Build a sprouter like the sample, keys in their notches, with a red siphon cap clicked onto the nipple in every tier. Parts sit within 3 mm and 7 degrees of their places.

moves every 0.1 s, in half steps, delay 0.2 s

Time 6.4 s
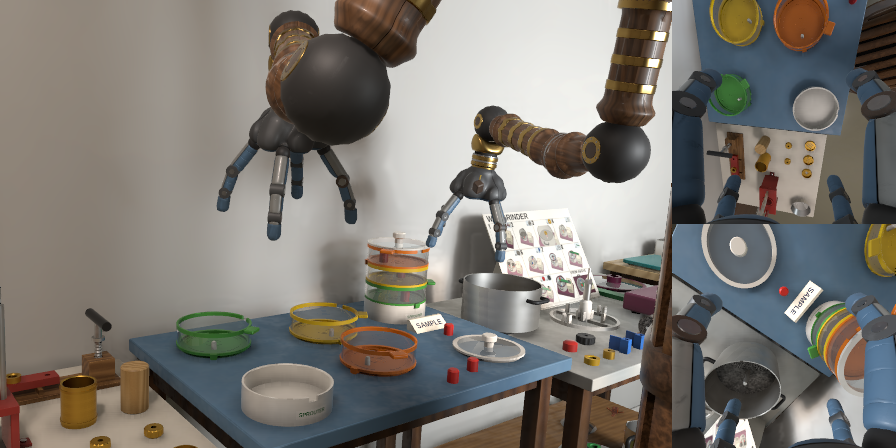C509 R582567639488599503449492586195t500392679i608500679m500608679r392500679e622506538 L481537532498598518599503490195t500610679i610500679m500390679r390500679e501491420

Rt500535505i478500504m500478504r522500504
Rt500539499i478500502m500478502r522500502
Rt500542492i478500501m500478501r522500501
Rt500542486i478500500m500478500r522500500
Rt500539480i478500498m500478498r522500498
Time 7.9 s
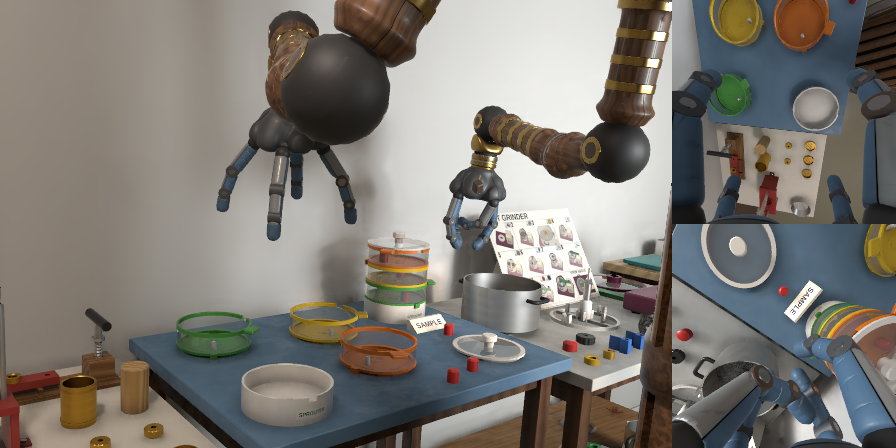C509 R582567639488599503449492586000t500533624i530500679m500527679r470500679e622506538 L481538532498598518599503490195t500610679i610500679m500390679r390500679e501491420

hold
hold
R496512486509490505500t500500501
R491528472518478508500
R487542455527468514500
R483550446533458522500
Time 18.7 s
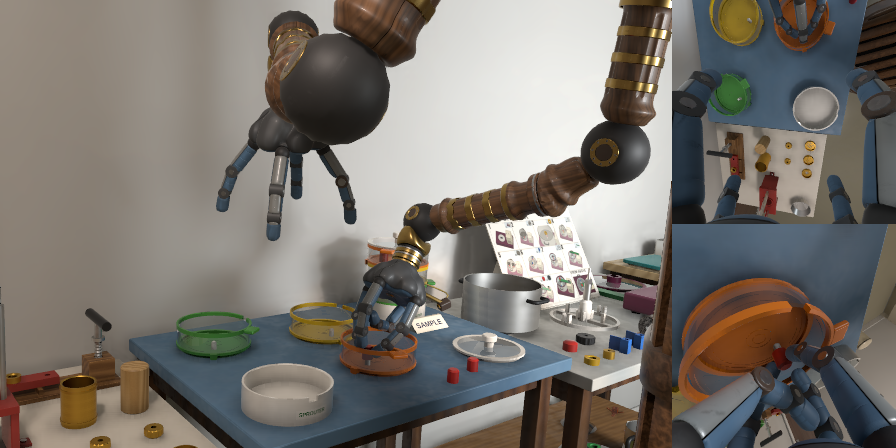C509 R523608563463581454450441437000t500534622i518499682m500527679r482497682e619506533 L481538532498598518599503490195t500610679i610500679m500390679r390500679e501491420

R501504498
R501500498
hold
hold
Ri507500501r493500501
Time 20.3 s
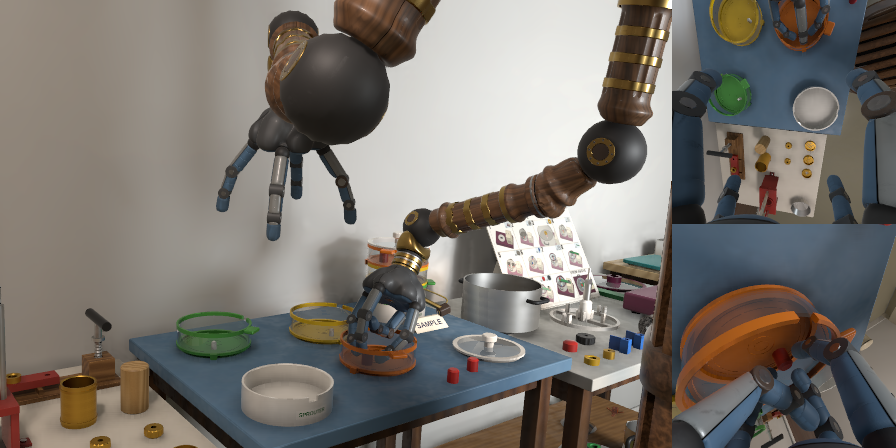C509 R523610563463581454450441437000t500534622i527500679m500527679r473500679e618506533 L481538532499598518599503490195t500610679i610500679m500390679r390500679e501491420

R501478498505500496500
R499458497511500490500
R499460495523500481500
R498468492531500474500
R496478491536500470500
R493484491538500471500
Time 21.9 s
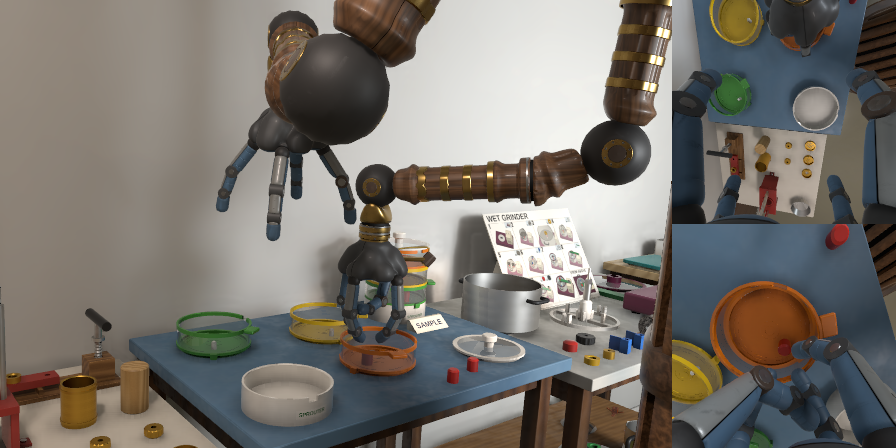C509 R522599562500600500437500422000t500534622i527500679m500527679r473500679e618507529 L481538532499598518599503490195t500610679i610500679m500390679r390500679e501491420

Ri491500500m500510500r509500500
Ri489500497m500513501r510500498
Ri487500496m500514502r511500497
Ri487500495m500514502r513500496
Rm500515501r510500496
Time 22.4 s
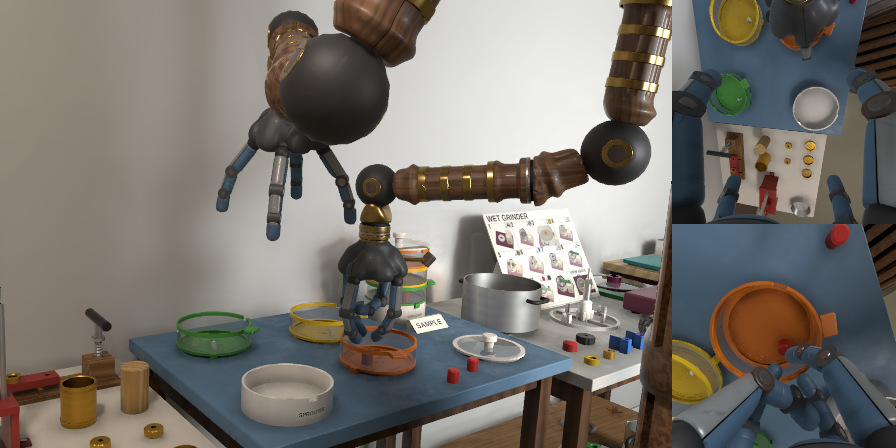C509 R522599562500600500437500422000t500534622i512500678m500544679r487500678e618507529 L481538532499598518599503490195t500610679i610500679m500390679r390500679e501491420

Rm500514500
Rm500514499
Rm500512499
hold
hold
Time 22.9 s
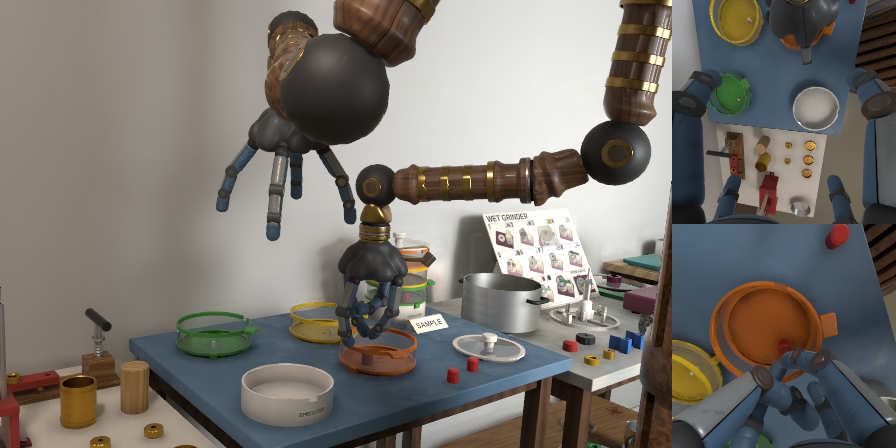C509 R522599562500600500437500422012t500534622i508500677m500565679r492500677e618507529 L481538532499598518599503490195t500610679i610500679m500390679r390500679e501491420

R503510499
R504522498501500503500
R504526498
R503522499
R500518500
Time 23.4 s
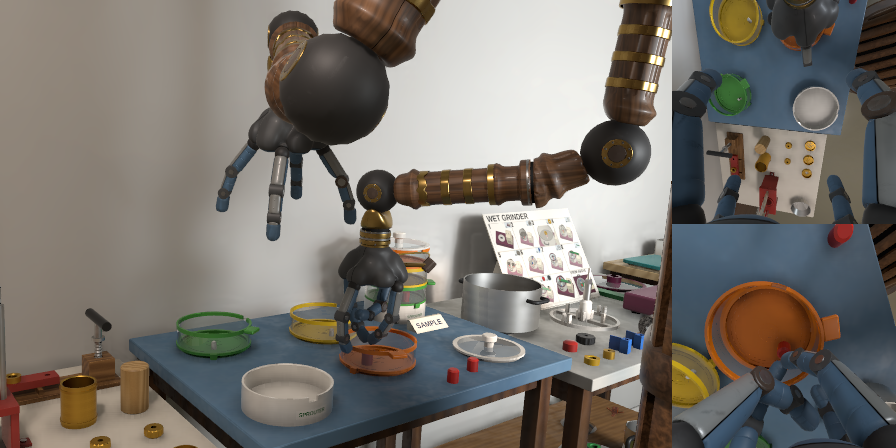C509 R522603562500600500437500422015t500534622i508500677m500569679r492500677e618507529 L481538532499598518599503490195t500610679i610500679m500390679r390500679e501491420

R501516498
R503514499
R504516500
R504522500i495500497
R505526499i491500495
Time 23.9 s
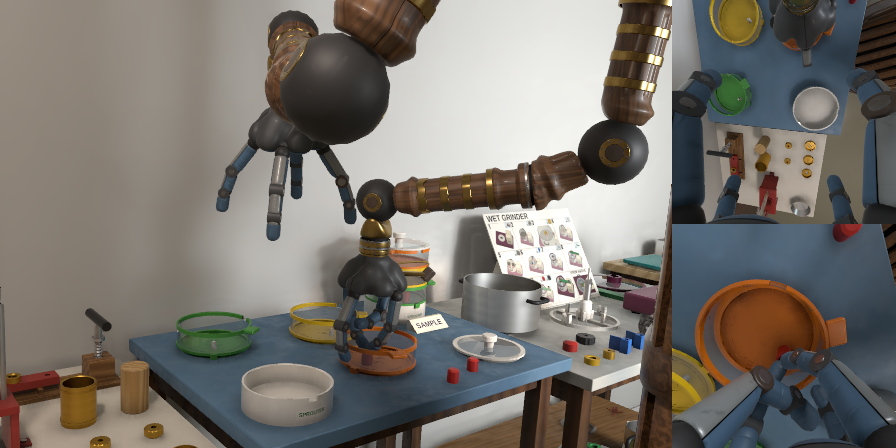C509 R522606562499600500437500422016t500534622i507500676m500569679r492499676e617506530 L481537532498598518599503490195t500610679i610500679m500390679r390500679e501491420

R505530499i487501493r507501497
R505532499r510503495
R507532500i490501496r512504495
Ri494501498
R508524498i495501499r507502498
R508514498i496500499r504501498
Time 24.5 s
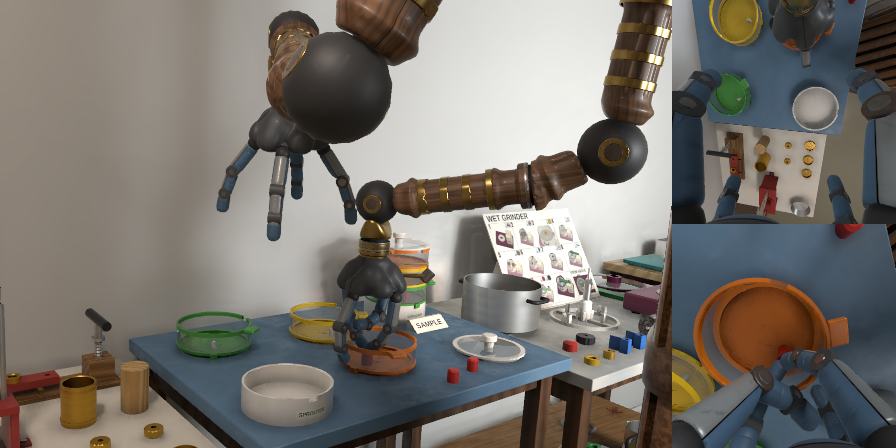C509 R521607562499600501437500422015t500534622i507500675m500569679r494499675e616506530 L481538532498598518599503490195t500610679i610500679m500390679r390500679e501491420

R508508498
R509500496r503501498
R509494496
R506492497
R503492499
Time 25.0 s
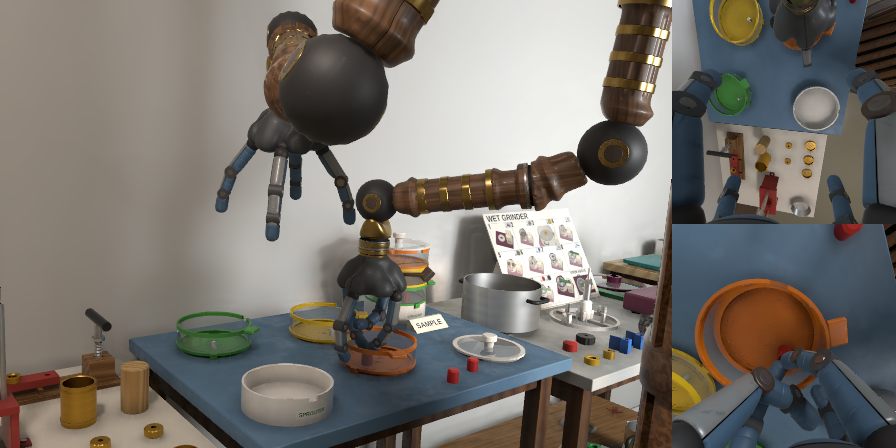C509 R522606562499600500437500422016t500534622i508500677m500569679r492499676e617507529 L481538532499598518599503491195t500610679i610500679m500390679r390500679e501491420

hold
hold
hold
R492474502499504502500 L487506483499506509500
R477450507494510506500 L472512465499514518500
R441452516485526514500 L455518443500520528500e490486434
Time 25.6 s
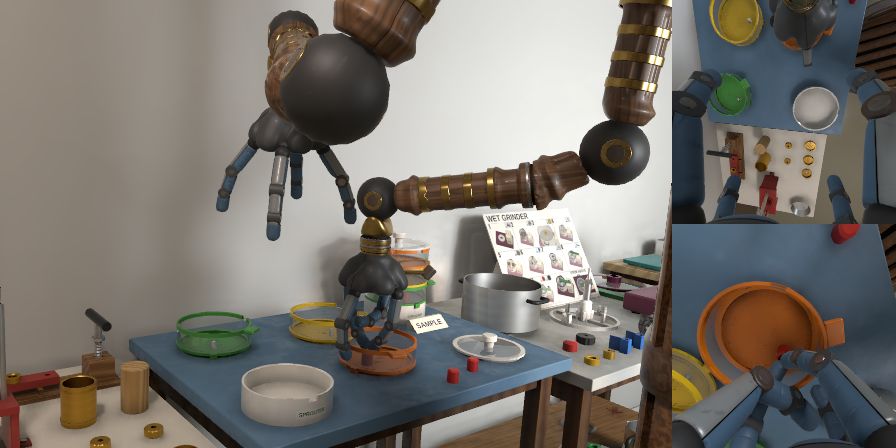C509 R522605562499600500437500422015t500534622i508500677m500569679r492499676e618507529 L481538532498598518599504490195t500610679i610500679m500390679r390500679e501491418

R406468526478544522500 L442526429501524538500e487476408
R386480532477552528500 L433530421503526539500e487466392
R382486535479552532500 L434530419505528538500e490458387
R382490535483554536500 L436530420507528539500e497450384
R384490531487554539500 L438530419510528538500e504446386
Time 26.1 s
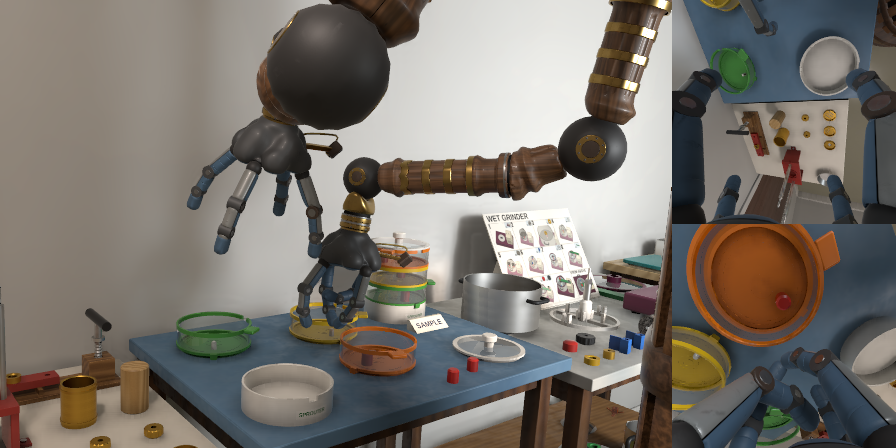C509 R499595568479597488417476450016t500534622i508500677m500569679r492500676e605505534 L465544515472593522589534470195t500610679i610500679m500390679r390500679e498484393

R385490530490554541500 L438528419513528538500e514446390
R385492530494554541500 L438528419514528536500
R390492528500552539500 L440528425516526532500
R402494524502546536500 L445526432516524528500
R430494517504534528500 L460518451513518522500
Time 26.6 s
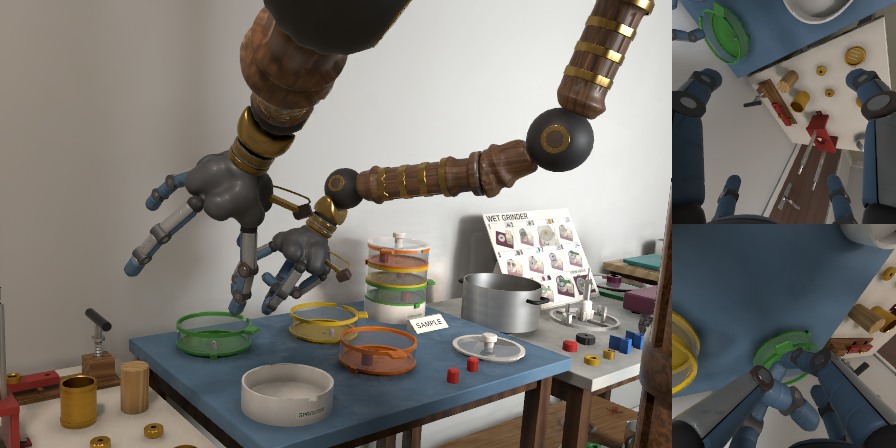C509 R465593577443582498418443497016t500534622i508500677m500569679r492500676e593502537 L446552493450576542561565454195t500610679i610500679m500390679r390500679e504470364

R457494510503522518500 L475510471509510512500
R484498504504512509500 L490504489506504506500
R499498502502504504500
L502496501
hold
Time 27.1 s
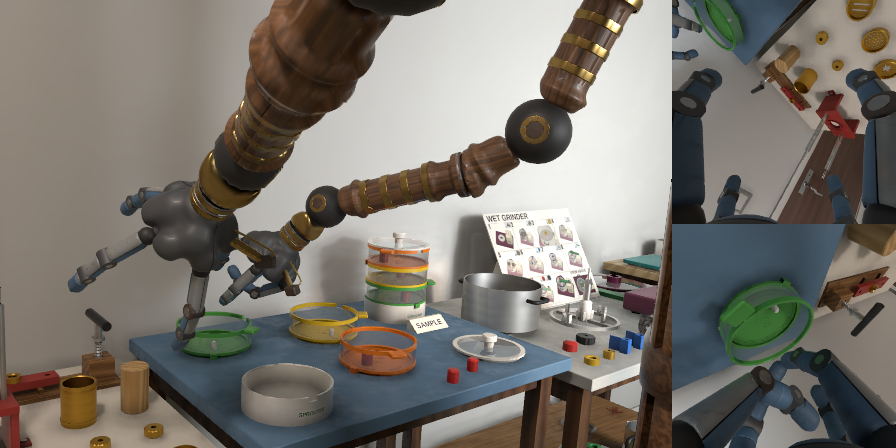C509 R450592581431571514430430514016t500534622i508500677m500569679r492500676e588500536 L438556484446564555545577455195t500610679i610500679m500390679r390500679e511468357

hold
hold
hold
hold
L503496502
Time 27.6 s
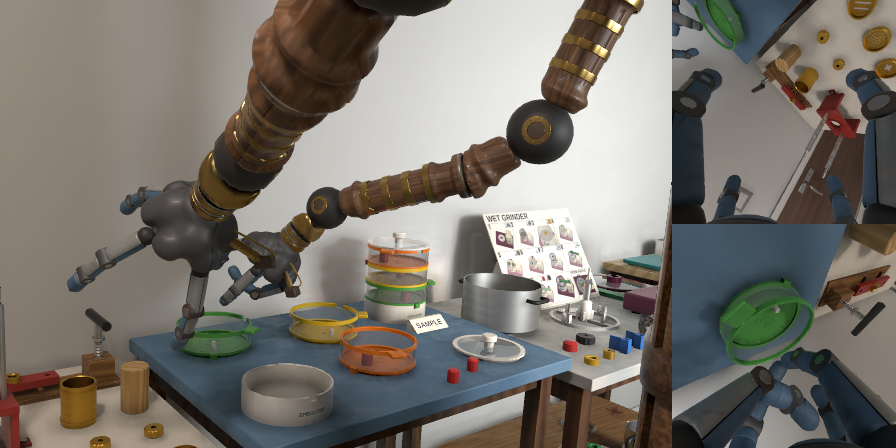C509 R450592581431571514430430513016t500534622i508500677m500569679r492500676e588500536 L438556484446564554546577455195t500610679i610500679m500390679r390500679e510468357

hold
hold
hold
Ri509500501m500519499r491500501
Rm500515500
R502498501i512500504m500512501r487500504
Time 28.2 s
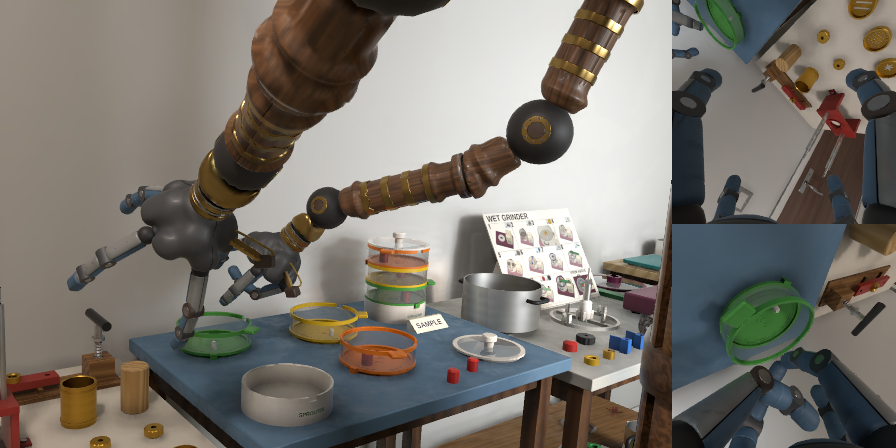C509 R450592581431571514430430513020t500534622i509500676m500574679r491500676e588500536 L438556484446564554546577455195t500610679i610500679m500390679r390500679e510468357

Ri518500507m500507501r482500507
Ri518500506m500506501r481500507
Ri516500505m500507501r483500505
Ri516500503m500507501r484500503
Ri515500502m500507500r485500502
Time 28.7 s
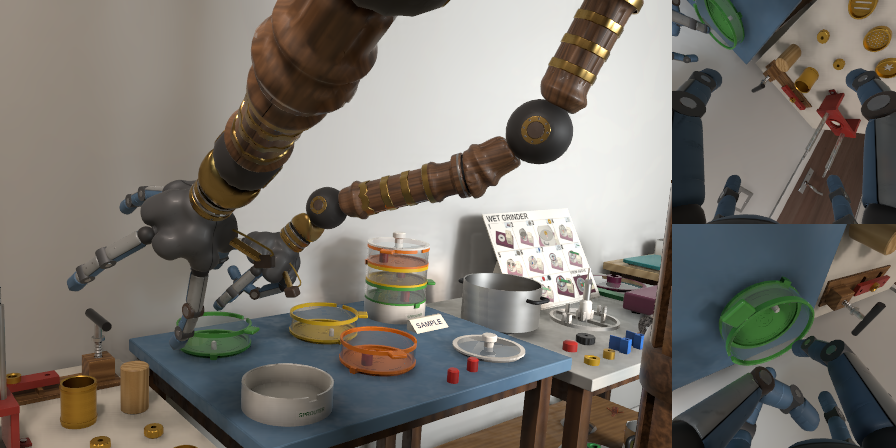C509 R450592581431571514430430513037t500534622i533500684m500591680r466500684e588500536 L438556484446564554546577455195t500610679i610500679m500390679r390500679e510468357

Ri515500501m500508500r485500501
Ri515500501m500508499r485500501
Ri516500500m500508499r485500500
Ri516500500m500508499r485500500
R502500501i516500499m500507499r485500499
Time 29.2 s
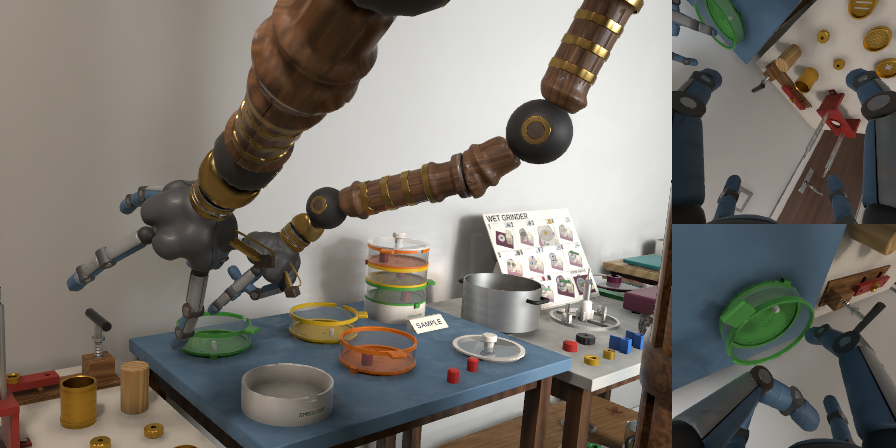C509 R450592581431571514430430513049t500534622i556500686m500603680r443500687e588500536 L438556484446564554546577455195t500610679i610500679m500390679r390500679e510468357

R497510501i516500499r485500499
R489520503i515500498r485500498
R482532503499500502500i515500497r485500497
R478540506i515500497r486500497
R486540504i515500496r486500496
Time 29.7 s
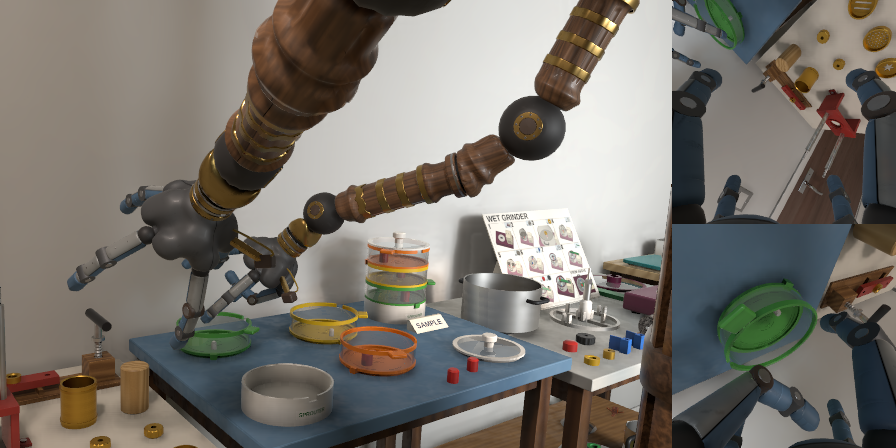C509 R447596581431571514431429513057t500534622i580500684m500610679r420500685e582497538 L438556484446564554546577455195t500610679i610500679m500390679r390500679e510468357

R495532501t500500499i515500496r485500496
R501524498
R503514502
R504506500t500500501i502500499
hold
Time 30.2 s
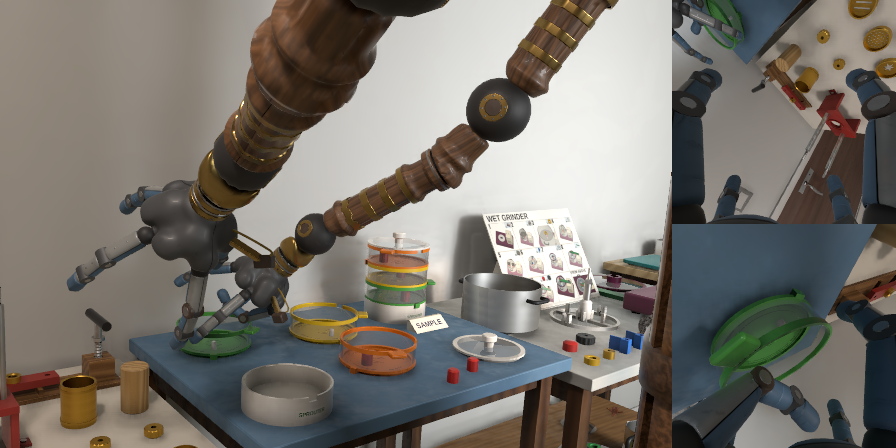C509 R444605582430570514431429513057t500534621i599500680m500610679r401500680e571490544 L438556484446564554546577455195t500610679i610500679m500390679r390500679e510468357

R504498500t500500499
hold
hold
Rt500500501
hold
R505494499
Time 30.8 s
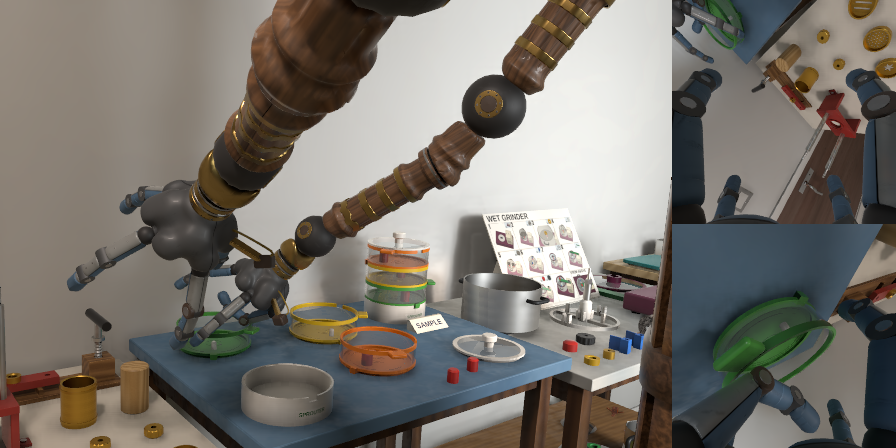C509 R444606582431571514431429513057t500534621i600500679m500610679r401500680e570490544 L438556484446564554546577455195t500610679i610500679m500390679r390500679e510468357

hold
R505496499t500500499
hold
hold
Rt500500501i491500501r508500500
Ri479500503r519500503
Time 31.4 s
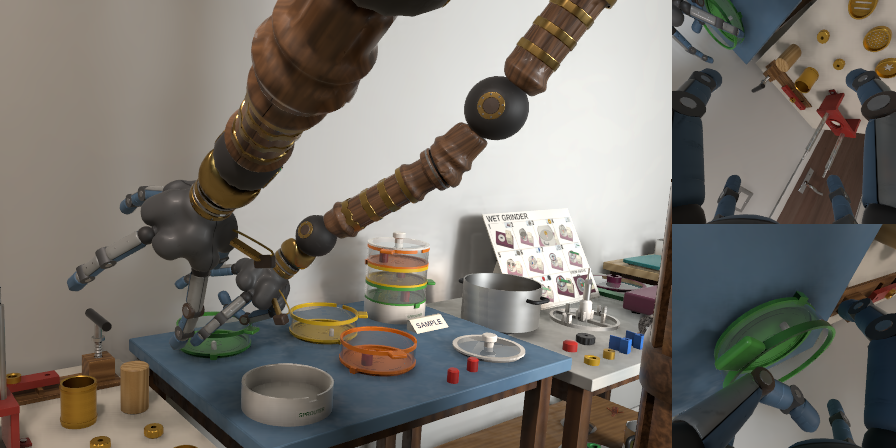C509 R445605582431571514431429513057t500534621i600500679m500610679r401500680e571491544 L438556484446564554546577455195t500610679i610500679m500390679r390500679e510468357

Ri480500503r519500503
Ri484500501r516500501
Rt500500499i485500500r514501500
Ri483500500r515501500
hold
Rt500500501
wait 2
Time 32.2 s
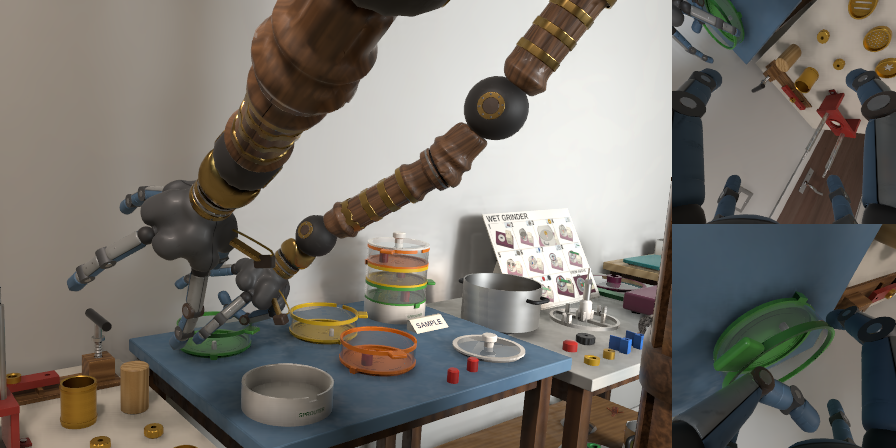C509 R445605582431571514431429513057t500534622i583500681m500610679r415500681e571490544 L438556484446564554546577455195t500610679i610500679m500390679r390500679e510468357

R508476491500498500500
R514458480500496500500
R530454464500492500500
R542456446499488502500
R549462429499486502500
R554464416501482503500
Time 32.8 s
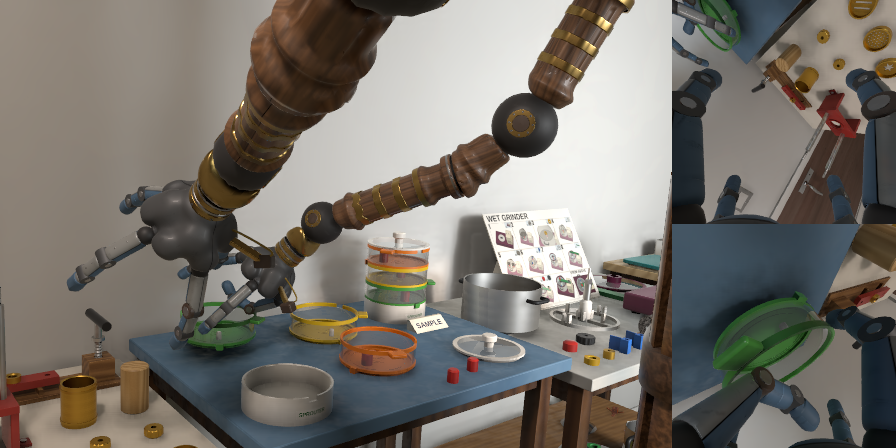C509 R450597574430571510429430510056t500534622i583499681m500610679r415500681e588500536 L438556484446564554546577455195t500610679i610500679m500390679r390500679e510468357

R558466409499480502500
R560470406499480502500
R561476404499480502500
R564488403499480502500
R564496403499478502500
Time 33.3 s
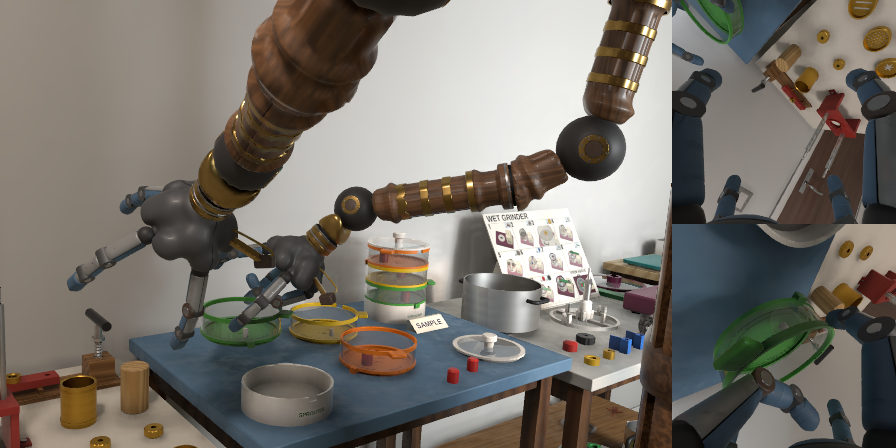C509 R467588547430571497429430496056t500534622i583499681m500610679r415500681e613506529 L438556484446564554546577455195t500610679i610500679m500390679r390500679e510468357

R564498400499478502500
R561500404499480502500
R558506409497482501500
R552508424498484499500
R536510447500488500500
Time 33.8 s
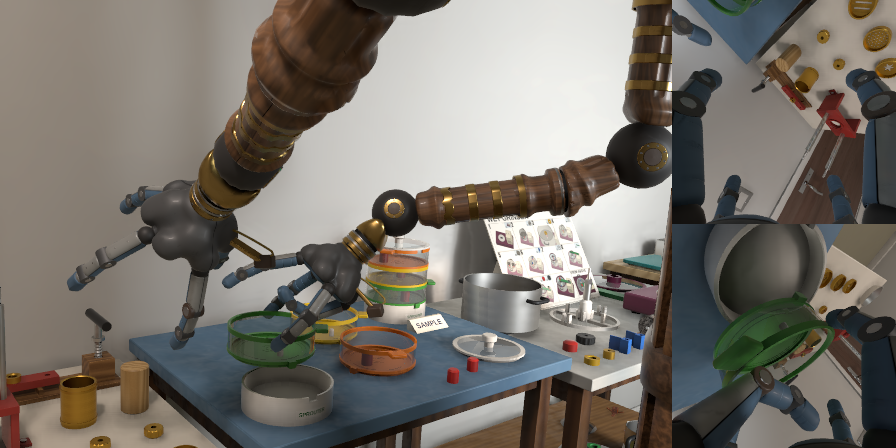C509 R482588523431571485431429485057t500534622i583499681m500610679r415500681e631507526 L438556484446564554546577455195t500610679i610500679m500390679r390500679e510468357

R522510471499492502500
R510504487
hold
R503498499
hold
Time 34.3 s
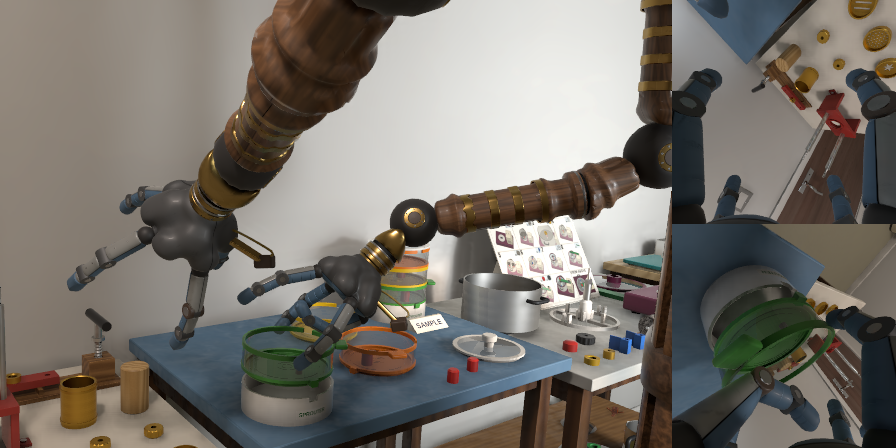C509 R487590515432570481432429481056t500534622i583499681m500610679r415500681e634507526 L438556484446564554546577455195t500610679i610500679m500390679r390500679e510468357

hold
hold
R503500502
hold
R502500501
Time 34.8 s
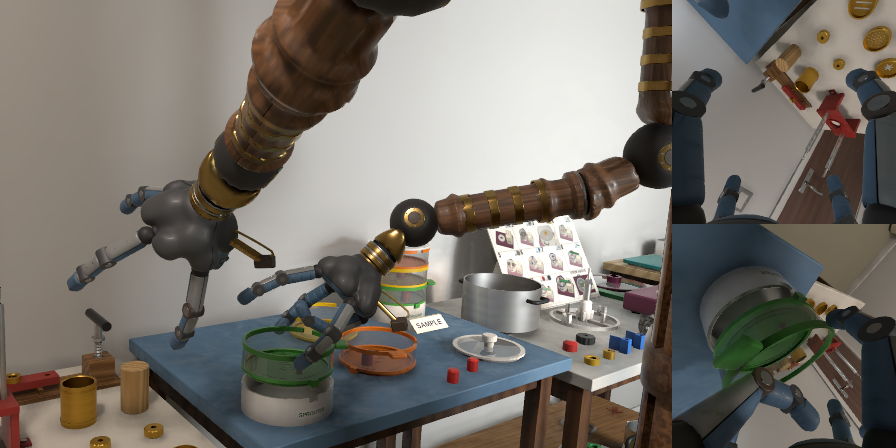C509 R487590515432570481432429481056t500534622i583499681m500610679r415500681e635507526 L438556484446564554546577455195t500610679i610500679m500390679r390500679e510468357

hold
hold
R504502500502500497500
R504508500501500494500
R503512499
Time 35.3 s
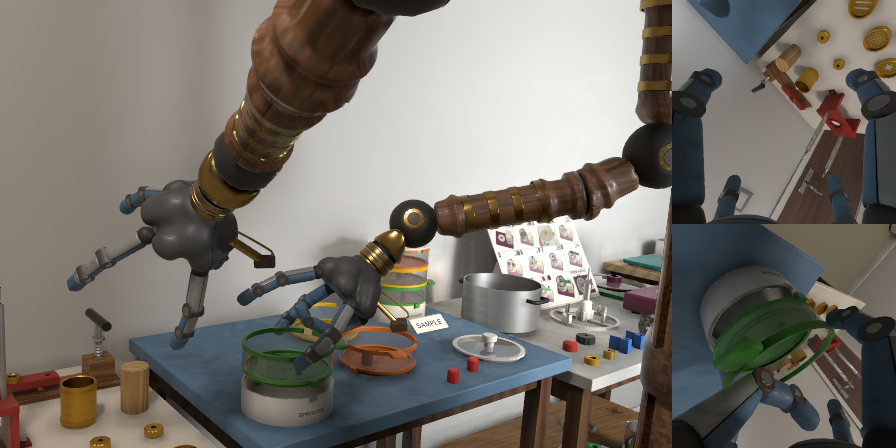C509 R488591515432571481431430481057t500534622i583499681m500610679r415500681e634507526 L438556484446564554546577455195t500610679i610500679m500390679r390500679e510468357

R502514501
R502512501
R503510502
R504508500
R503506499
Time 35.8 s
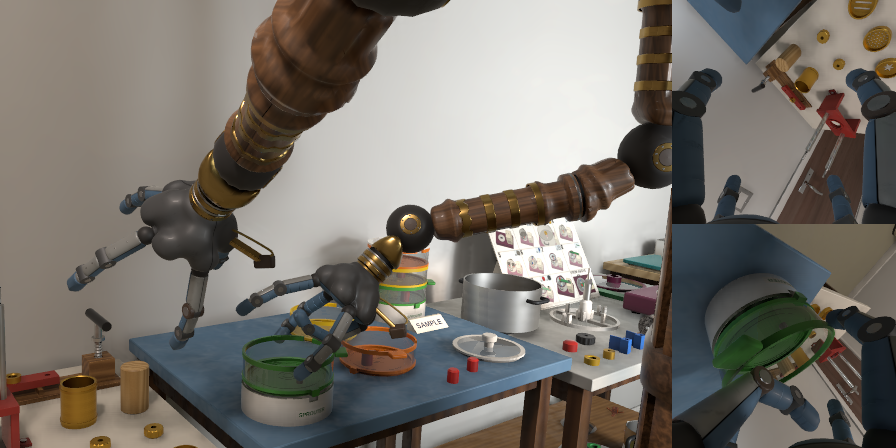C509 R488595515434573481430431481056t500534622i583499681m500610679r415500681e632507526 L438556484446564554546577455195t500610679i610500679m500390679r390500679e510468357

R501504498
R502502501
hold
hold
hold
Ri511500500r490500500
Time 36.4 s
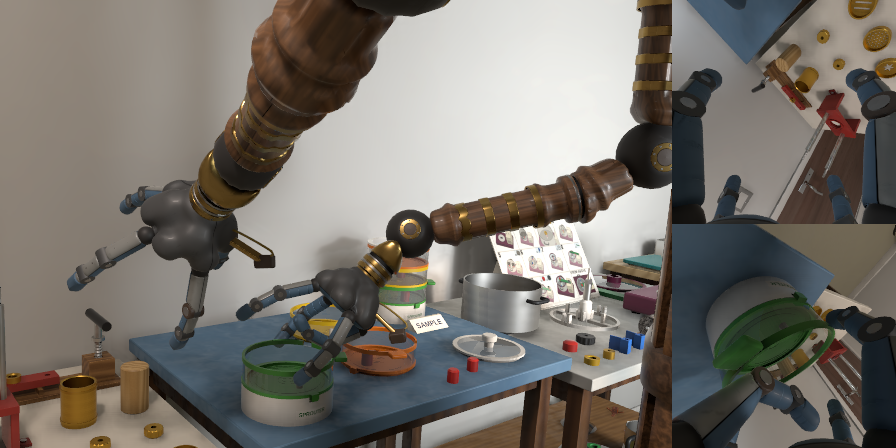C509 R488596515434572481430431481056t500534622i583500681m500610679r415501681e632507526 L438556484446564554546577455195t500610679i610500679m500390679r390500679e510468357

Ri514500499r488500499
R503500499t500500498i516500497r486500498
Ri513500498r489500498
Rt500500499i505500499r495500499
Rt500500501
Ri498500500
